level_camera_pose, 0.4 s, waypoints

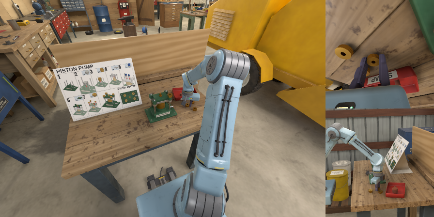R 151 556 626, 0 100 0, -99 0 13, 26. Base. Camera 572, 0 69 73, 100 0 0
R538639406500600500401500513026 B500500500

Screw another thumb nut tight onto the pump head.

R535606405500600501400500493018
